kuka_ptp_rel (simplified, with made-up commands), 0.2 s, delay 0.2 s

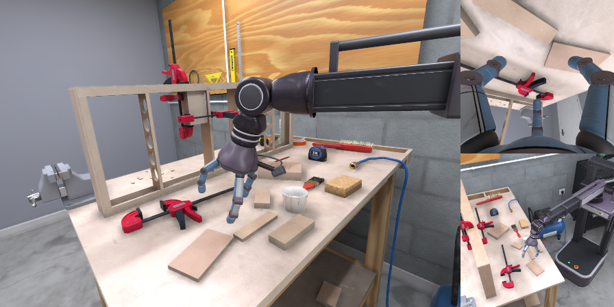R joints 8 136 146 0 -69 -69, 851 -108 89, 35 -5 -94, 46 88 13, 110, tips 0 -63 147, 54 32 147, -54 31 146. Torso joints 719. Camera 666 335 330, 34 -90 -27, -94 -34 -7

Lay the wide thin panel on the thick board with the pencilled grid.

PTP_REL {A1 -1.26, A2 14.0, A3 14.0, A4 0.05, A5 -5.62, A6 -4.01}
GRIP(110.0)
